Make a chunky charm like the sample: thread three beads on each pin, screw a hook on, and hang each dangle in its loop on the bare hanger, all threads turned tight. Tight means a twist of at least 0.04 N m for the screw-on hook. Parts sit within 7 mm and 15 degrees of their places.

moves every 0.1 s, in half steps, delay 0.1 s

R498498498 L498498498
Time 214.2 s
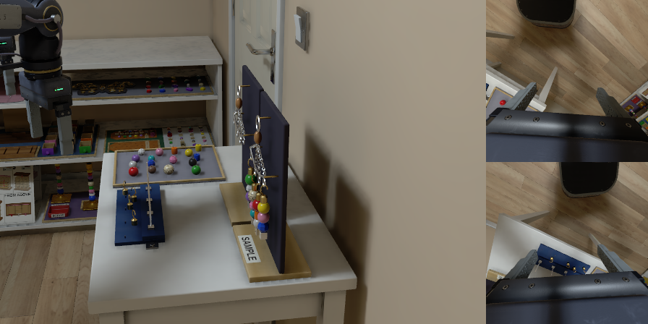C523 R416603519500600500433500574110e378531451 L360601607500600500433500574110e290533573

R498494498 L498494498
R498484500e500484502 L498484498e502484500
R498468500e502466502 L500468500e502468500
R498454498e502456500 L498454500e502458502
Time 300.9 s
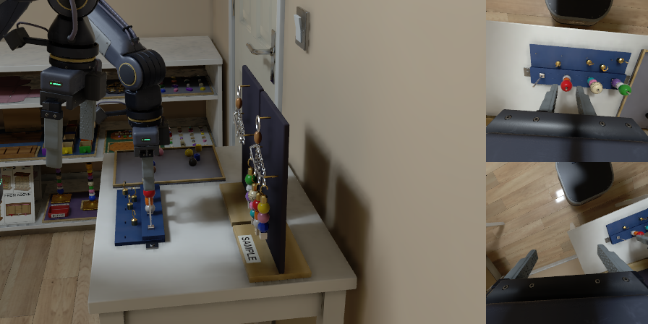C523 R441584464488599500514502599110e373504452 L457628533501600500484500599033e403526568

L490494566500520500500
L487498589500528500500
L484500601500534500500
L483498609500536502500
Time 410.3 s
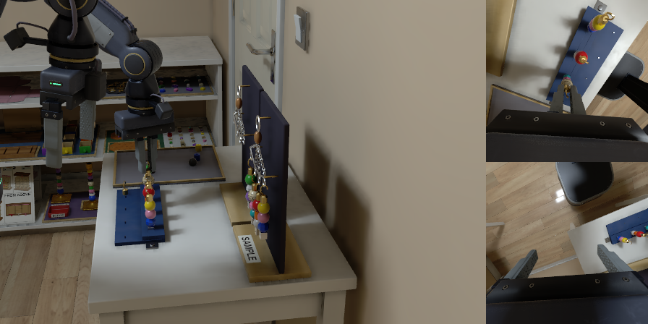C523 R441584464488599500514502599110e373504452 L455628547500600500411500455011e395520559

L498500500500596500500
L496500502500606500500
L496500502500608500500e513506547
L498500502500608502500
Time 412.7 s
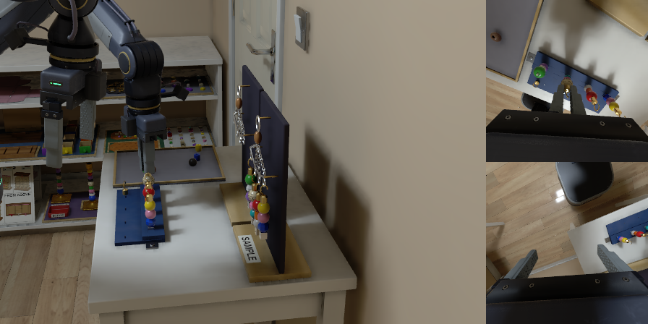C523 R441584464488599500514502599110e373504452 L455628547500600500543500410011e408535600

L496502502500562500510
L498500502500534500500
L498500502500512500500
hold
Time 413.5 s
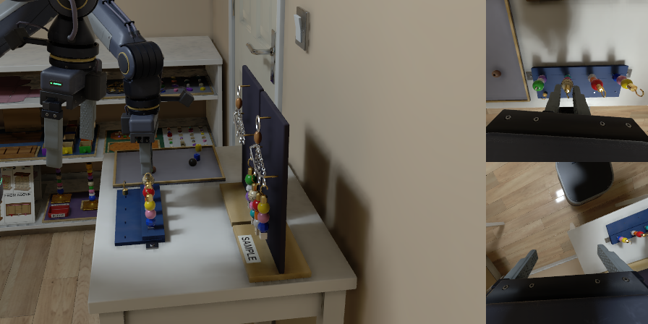C523 R441584464488599500514502599110e373504452 L455628547500600500506500400021e409538603

L498498500500454500500
L498498500500424500500
L498498500500402500500
L498498502500392500500
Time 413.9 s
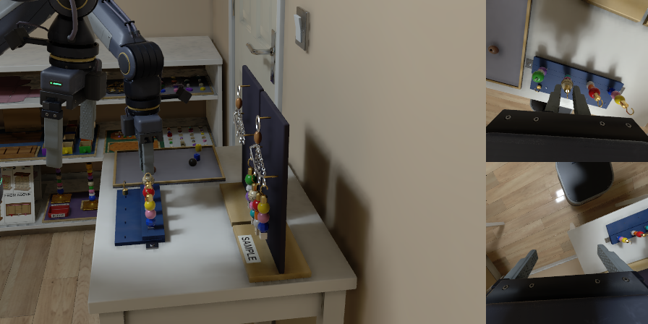C523 R441584464488599500514502599110e373504452 L455628547500600500546500411021e408536601

L498498502500390500500e493482480
L498498500500392498500
L498498500500390498500
L498500500500392500500
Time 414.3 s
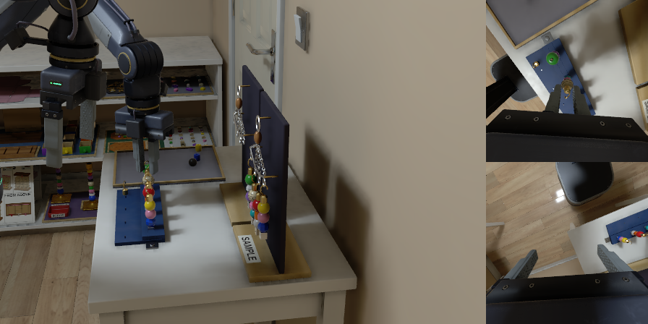C523 R441584464488599500514502599110e373504452 L455628547500600500596499471021e406531596

L498498502500390500500
L498498502500390500500
L498498500500392500500
L498500502500390500500
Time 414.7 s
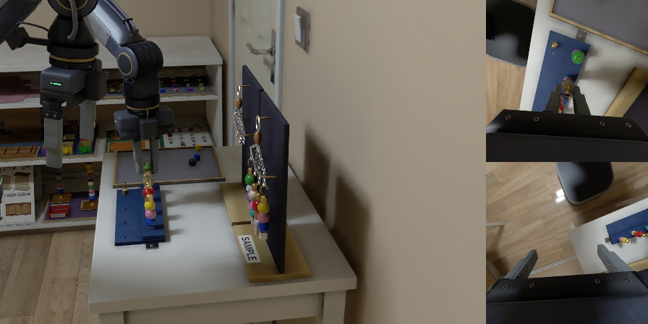C523 R441584464488599500514502599110e373504452 L455628547500600500587500549021e404527590

L498498502500392500500e494490474
L498498502500392500500
L498498500500392500500
L498498500500390500500
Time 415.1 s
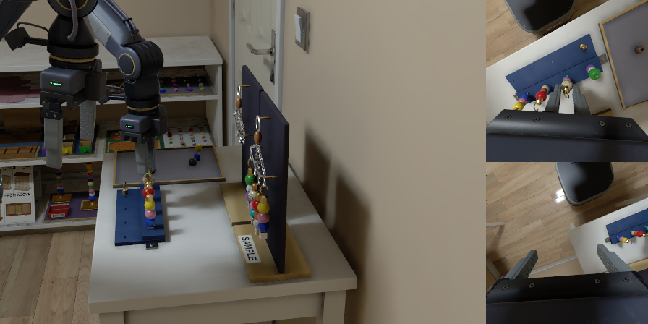C523 R441584464488599500514502599110e373504452 L455628547500600500525500597021e402524584

L498498500500390500500
L498498502500388500500
L498500502500390500500
L498500502500392500500
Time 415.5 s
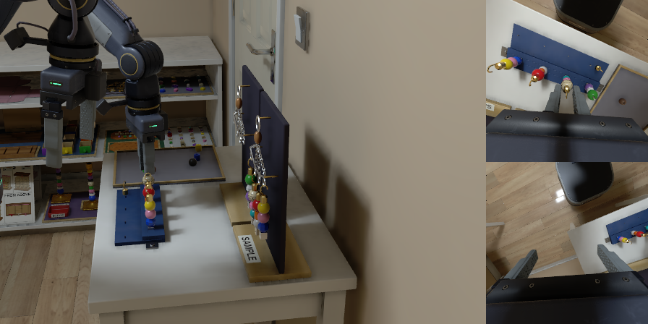C523 R441584464488599500514502599110e373504452 L455628547500600500447500585021e400521576

L498498500500390500500
L498498500502392500500
L498498502502390500500
L498500502500392498500
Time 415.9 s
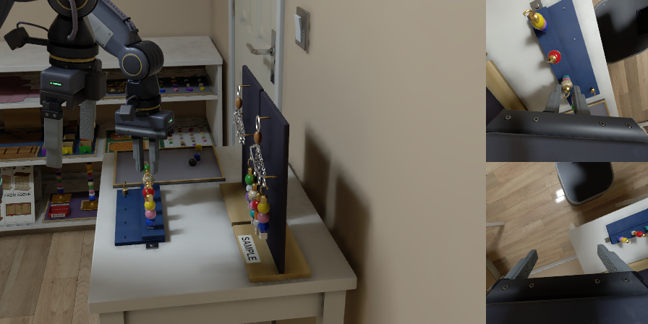C523 R441584464488599500514502599110e373504452 L455628547499600500402499520021e397520568

L498500502500396498500e492498469
L498498500500414500500
L498498502500438500500
L498500502500466500500
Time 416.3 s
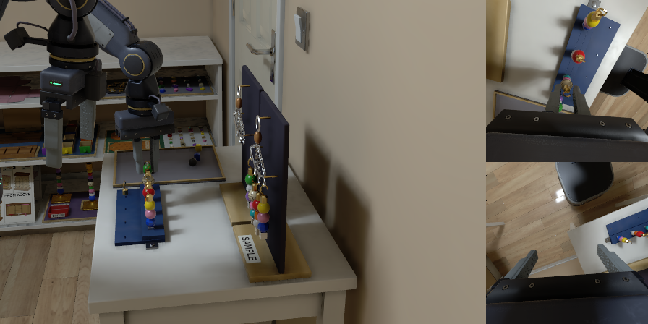C523 R441584464488599500514502599110e373504452 L455628547499600500412499453021e396520561

hold
hold
L498498502500502498479
hold
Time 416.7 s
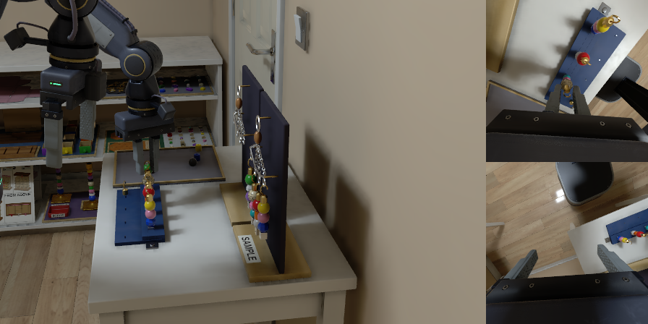C523 R441584464488599500514502599110e373504452 L455628547499600500417499445021e395520559

L498498502500500500500
hold
hold
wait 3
L498498500500522500500
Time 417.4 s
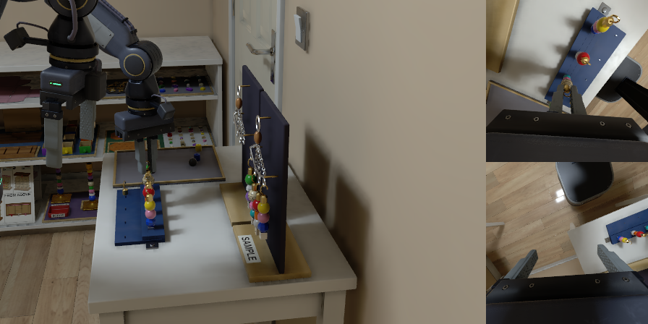C523 R441584464488599500514502599110e373504452 L455628547500600500417500445012e395520559

L498498500500548500500
L498498502500578500500
L498498502500598500500
L498498502498608500500
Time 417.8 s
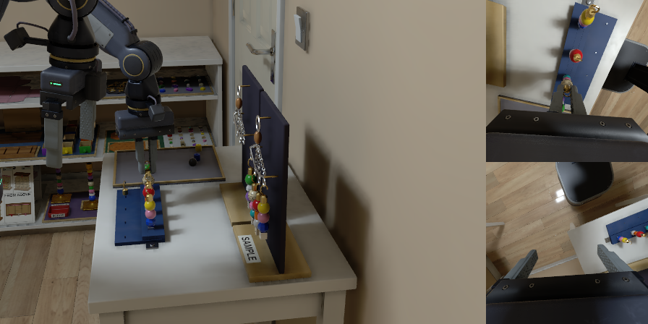C523 R441584464488599500514502599110e373504452 L455628547500600500403500474012e396520562

L498498502498608502500
L496498502500610502500
L496498500500608500500
L496500502500608500500
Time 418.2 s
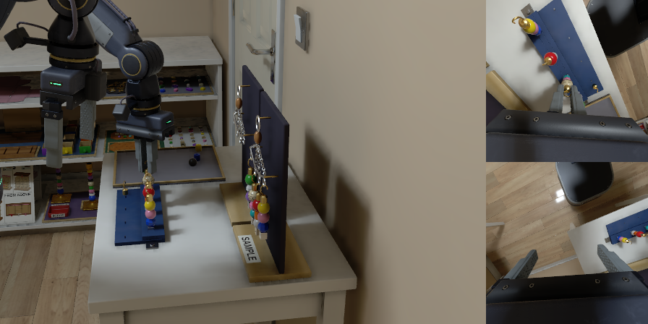C523 R441584464488599500514502599110e373504452 L455628547500600500415500552012e398520571

L498500502500608500500
L498500502500608502500
L498498502500606502500
L498498502500610500500
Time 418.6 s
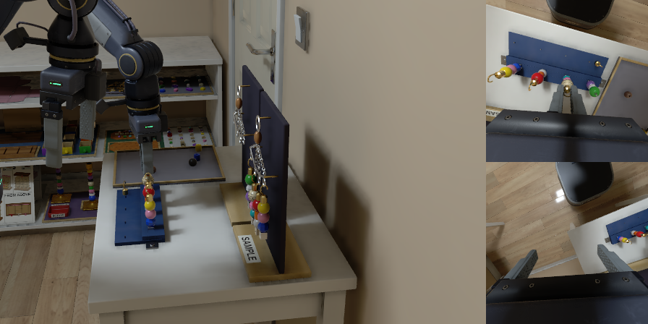C523 R441584464488599500514502599110e373504452 L455628547500600500477500597012e400522578

L498498502500610500500
L498498502500612500500e514520539
L498498502500608500500
L498500502500610500500
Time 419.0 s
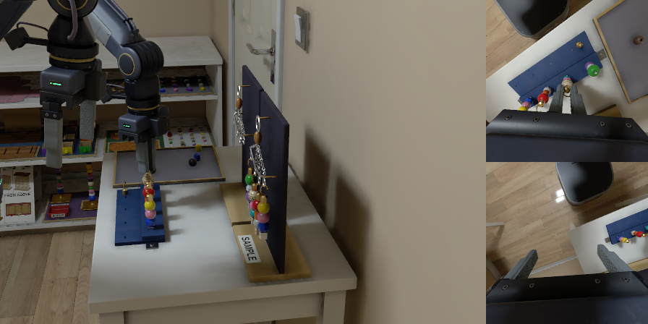C523 R441584464488599500514502599110e373504452 L455628547500600500554500584012e403525586

L498500500500610500500
L498500500500610500500
L498498500500610500500
L496498500500610500500
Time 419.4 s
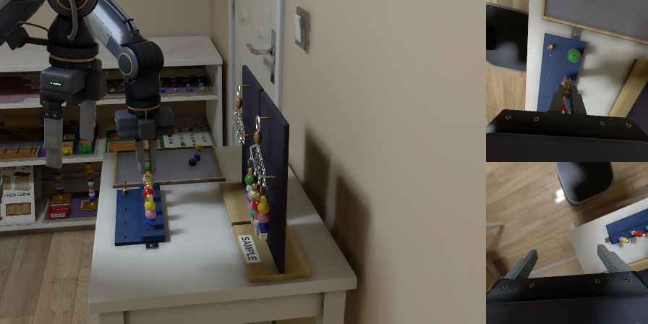C523 R441584464488599500514502599110e373504452 L455628547500600500598500519012e405529592

L496498500500612500500
L498500502500610502500
L498500502500610502500
L498500502498608500500
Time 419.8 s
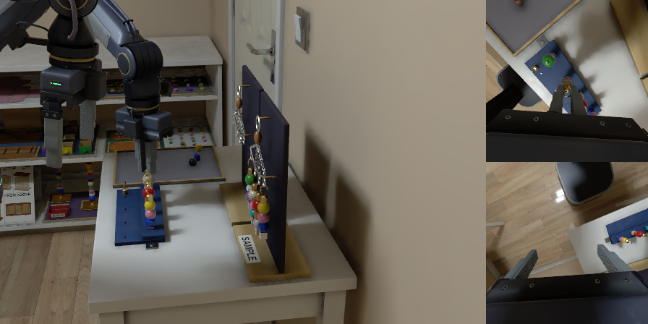C523 R441584464488599500514502599110e373504452 L455628547500600500581500441012e407533597

L496498502498604500500e510526527
L496498500500588500500
L498498500500564500510
L498498500500534500509
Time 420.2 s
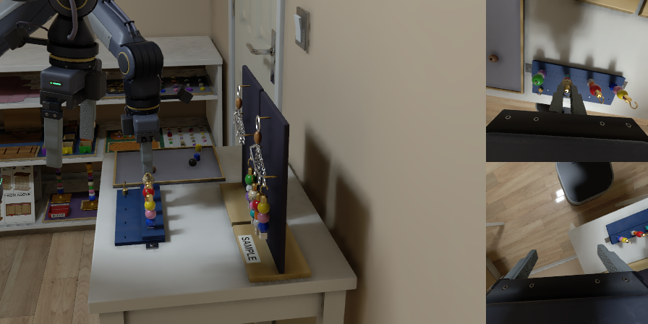C523 R441584464488599500514502599110e373504452 L455628547500600500521500402012e409538603

hold
hold
L498500502500496500500
L498500502500478500500
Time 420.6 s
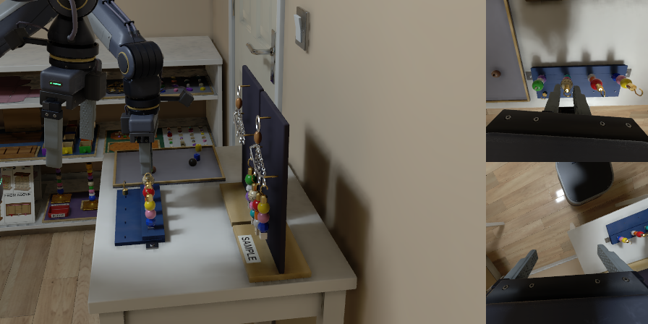C523 R441584464488599500514502599110e373504452 L455628547500600500506500400021e409538603

L498498500500454500500
L498498500500426500500
L498498502500406500500
L498498500500396500500
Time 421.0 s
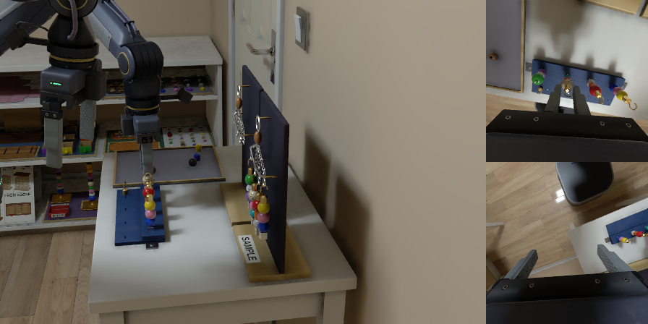C523 R441584464488599500514502599110e373504452 L455628547500600500537500407021e408536601

L498498500500392500500
L500498502500394500500e493484480
L498498502500394500500
L498500500500394500500
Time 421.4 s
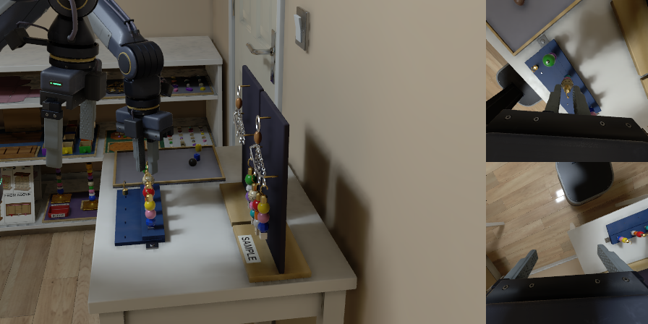C523 R441584464488599500514502599110e373504452 L455628547500600500591500459021e406532597

L498498500502394500500
L498498502502394500500
L498498502500392498500
L498500500500394498500
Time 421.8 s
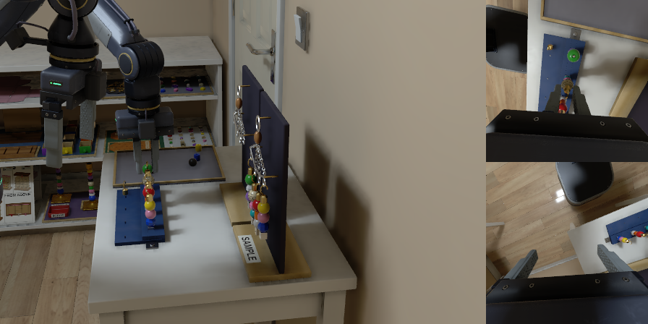C523 R441584464488599500514502599110e373504452 L455628547500600500593500536021e405528590

L498498500500394500500
L498498500500394500500e493490478
L498498502500392500500
L498498502500392500500
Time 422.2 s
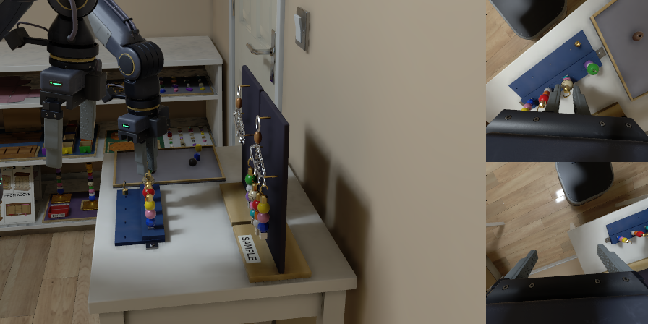C523 R441584464488599500514502599110e373504452 L455628547500600500541500591021e402524585

L498498500500394500500
L498498502500396498500
L498500502500396498500
L498498502500394500500
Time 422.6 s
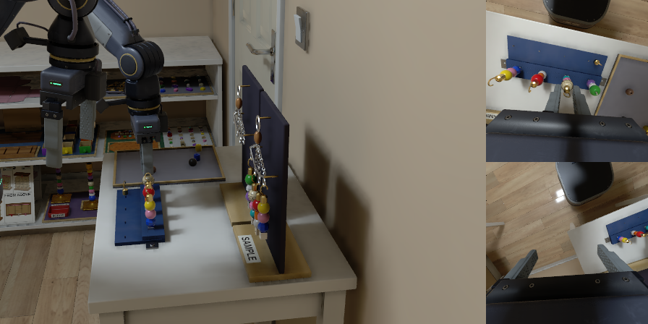C523 R441584464488599500514502599110e373504452 L455628547500600500464500593021e400522578

L498498500500392500500
L498498500500394500500
L496500500500396500500
L498500502500416500500
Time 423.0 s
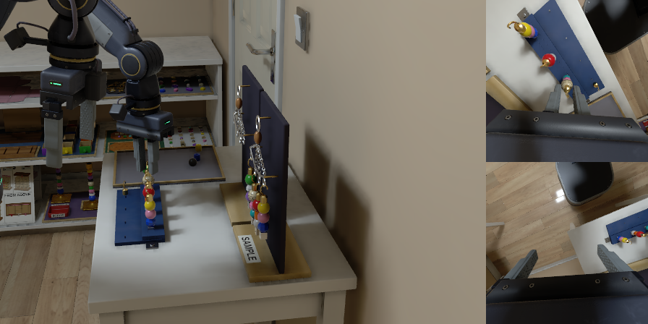C523 R441584464488599500514502599110e373504452 L455628547500600500409500540021e398520570

L498498502500438500500
L498498502500466498500
hold
hold
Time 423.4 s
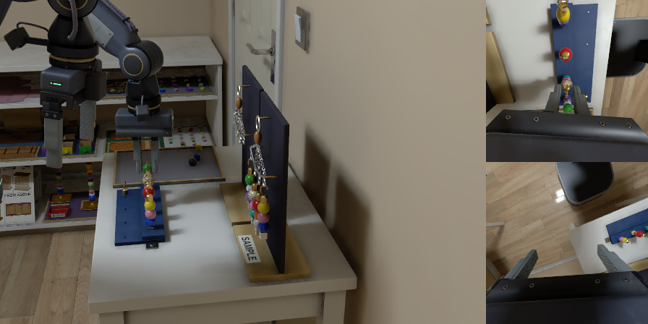C523 R441584464488599500514502599110e373504452 L455628547500600500400500494021e396520565

L498498500500502500479
hold
hold
hold
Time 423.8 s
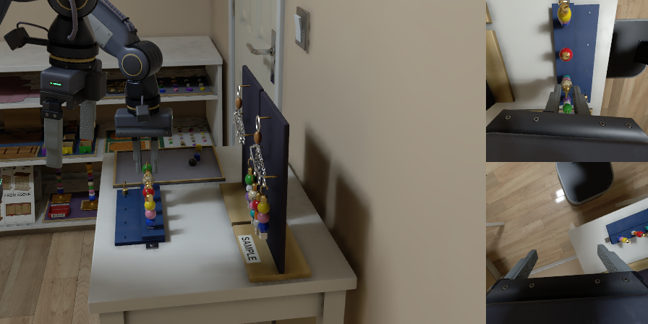C523 R441584464488599500514502599110e373504452 L455628547500600500400500494021e396520565

hold
hold
hold
hold
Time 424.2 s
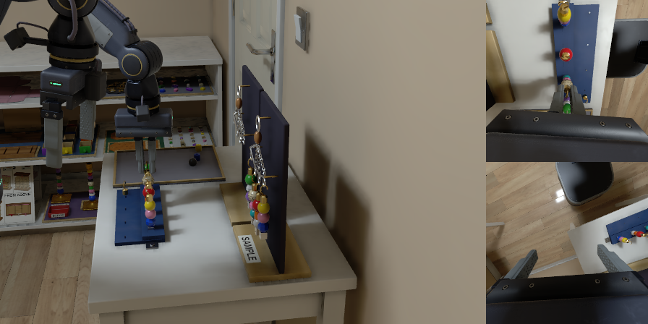C523 R441584464488599500514502599110e373504452 L455628547500600500400500494011e396520565

L498500502500522500500
L498500502500546500500
L498500502500572500500
L498500502500594502500
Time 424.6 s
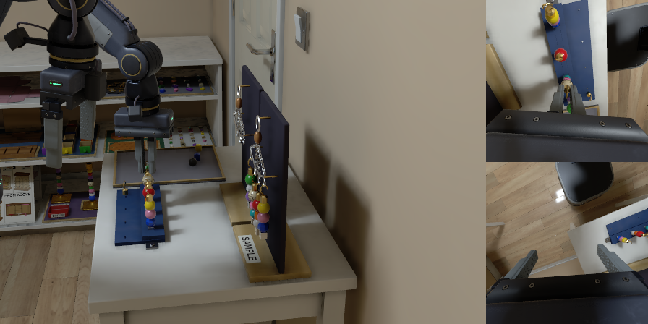C523 R441584464488599500514502599110e373504452 L455628547500600500401500517011e397520566

L498500502500604502500
L498500502500606500500
L496500502500604500500
L496500502500604500500
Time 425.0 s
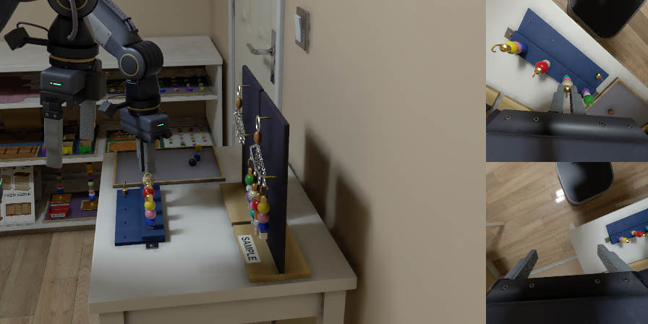C523 R441584464488599500514502599110e373504452 L455628547500600500440500580011e399521574

L498500502500608502500e515514543
L498500502500604502500
L498500502500606500500
L498500502500606500500
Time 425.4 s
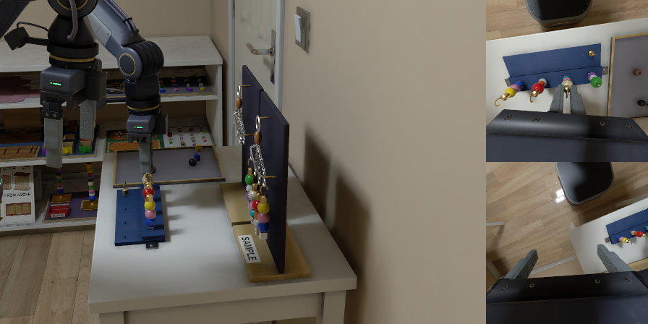C523 R441584464488599500514502599110e373504452 L455628547500600500513500599011e402523582

L498500502500608500500
L498500500500604500500
L498500500500604500500
L498500500500606502500
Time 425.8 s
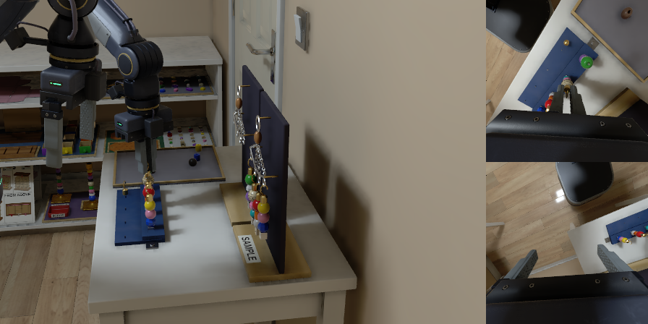C523 R441584464488599500514502599110e373504452 L455628547501600500580499560011e404526588

L498500500500604502500
L498500500498606500500
L496500502498606500500
L498500502500606500500
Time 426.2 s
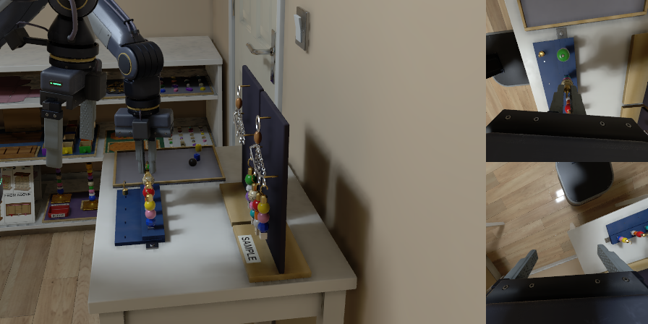C523 R441584464488599500514502599110e373504452 L455628547500600500599500487011e406530594

L498500502500604500500
L498500502500602502500e512528527
L498500500500594500500
L498500500500580500500
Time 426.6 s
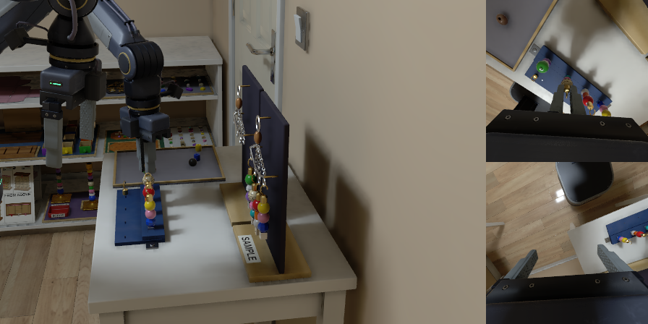C523 R441584464488599500514502599110e373504452 L455628547500600500563500422011e408534599

L496500500500562500500
L498500502500548500500
L498500502500528500500
L498500502500514500500
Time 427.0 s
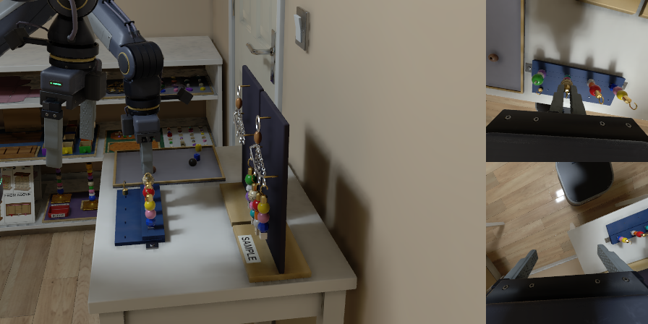C523 R441584464488599500514502599110e373504452 L455628547500600500525500403011e409537602

L498500502500508500500
L498498500500500500500
hold
hold
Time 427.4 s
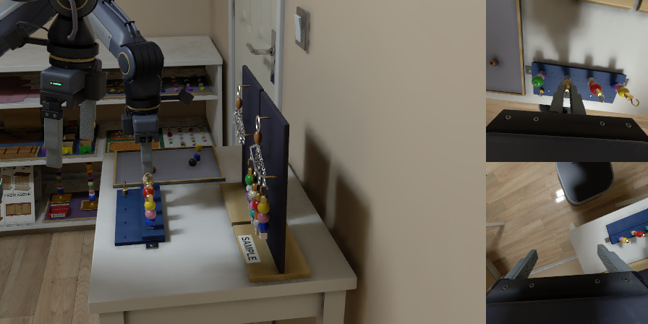C523 R441584464488599500514502599110e373504452 L455628547500600500522500403011e409538602

hold
hold
L498498502500500500510
hold
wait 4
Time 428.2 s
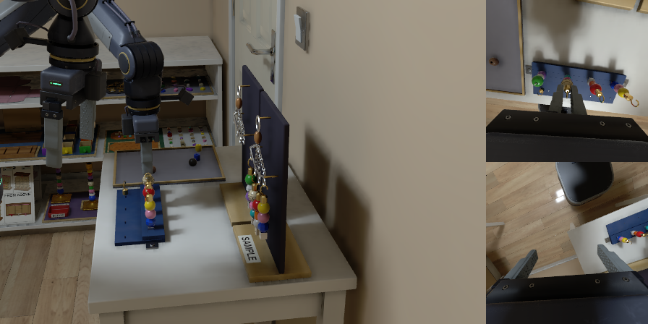C523 R441584464488599500514502599110e373504452 L455628547500600500523500403020e409537602

hold
L498490500
L498480500
L498468500
L498464500500496500500
